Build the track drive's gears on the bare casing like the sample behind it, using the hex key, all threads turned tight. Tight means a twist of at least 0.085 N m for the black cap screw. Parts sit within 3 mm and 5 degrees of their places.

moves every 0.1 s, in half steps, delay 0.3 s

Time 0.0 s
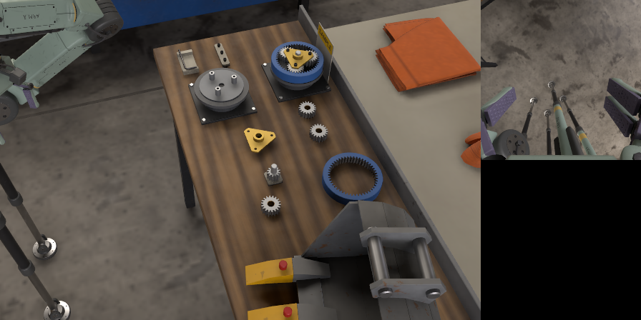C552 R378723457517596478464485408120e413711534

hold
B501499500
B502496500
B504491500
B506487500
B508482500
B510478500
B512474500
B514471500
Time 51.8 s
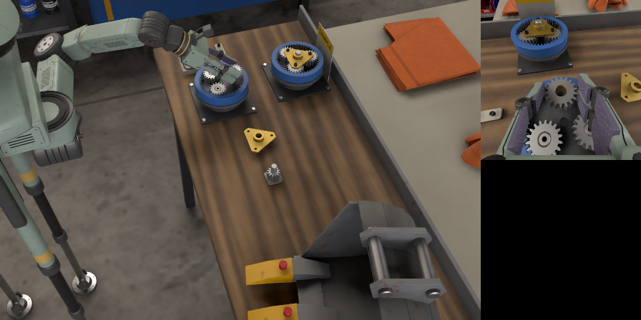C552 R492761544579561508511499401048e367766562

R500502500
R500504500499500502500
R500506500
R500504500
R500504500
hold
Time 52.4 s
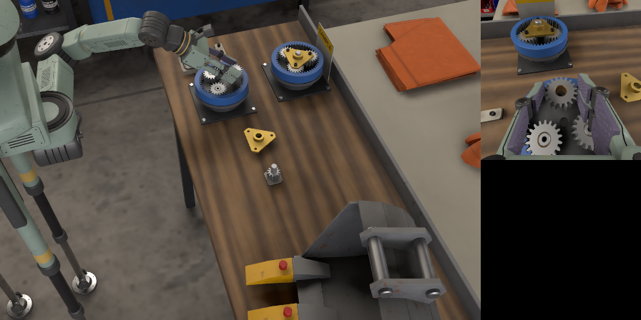C552 R492761544579561508511499401048e367765562

R498504499
R498506499
R500508500
R500500500500500500500
hold
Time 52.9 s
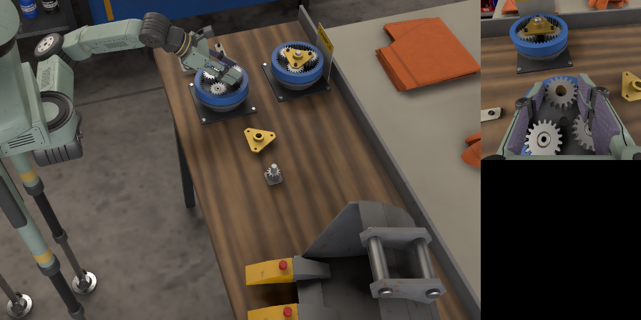C552 R492762544579561508511499401048e367766562

R498494499500500500500
hold
hold
hold
R500496500499500502500
R498490499
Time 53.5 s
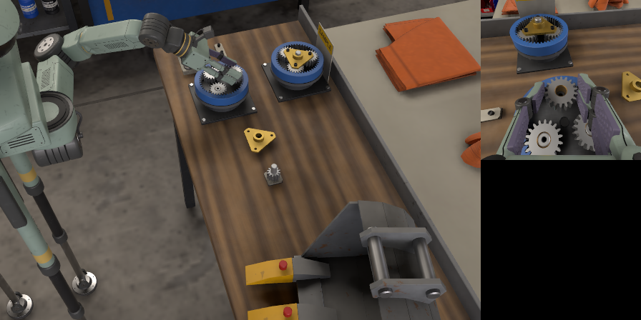C552 R492763544579561508511499401048e367766562

R498484499499498502500
R498488499500498500500
R500494500
hold
hold
R500502500
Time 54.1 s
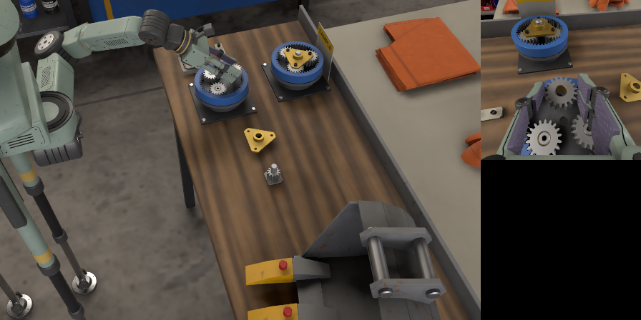C552 R492760544578562508511499401048e368764562

R501506502500502500500
hold
hold
hold
hold
hold
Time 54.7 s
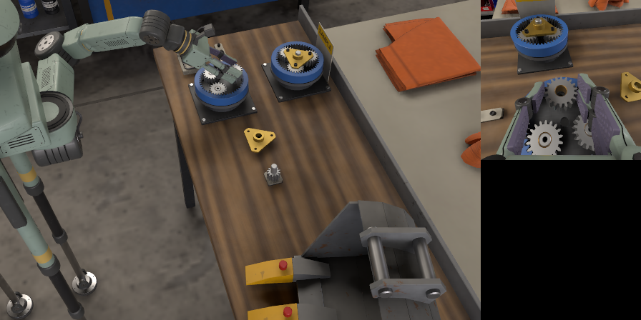C552 R493761544578562508511499401048e368765562

R499500498501500498500
R499502498
R500504500
R500504500
hold
R500504500
R500506500
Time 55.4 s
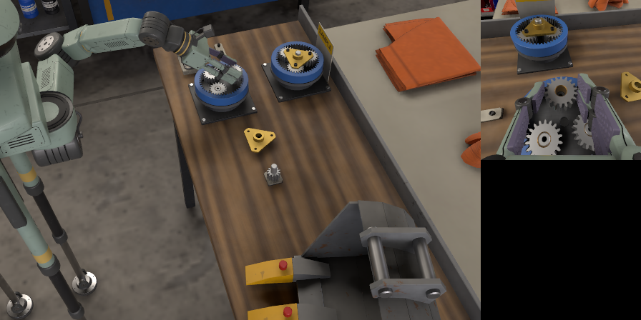C552 R493762544579561508511499401048e367765562

R500508500
R498508499
R498508499
R500508500
hold
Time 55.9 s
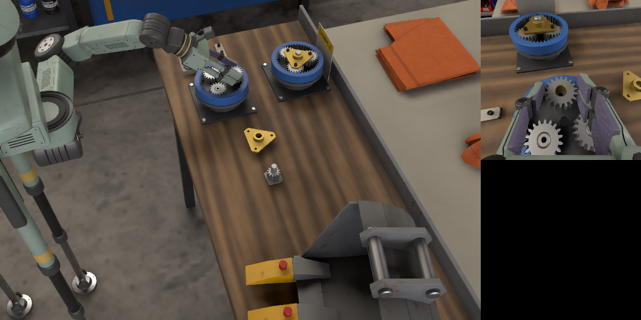C552 R493763544579561508511499401048e367766562

hold
hold
R501500498500500500510
R501500498500500500508
hold
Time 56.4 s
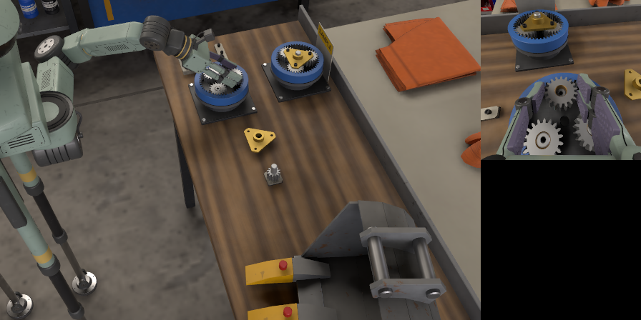C552 R493765544579561508511499401048e367768562

hold
hold
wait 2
R501474496
R505452487501502504495
R519458451504506518500
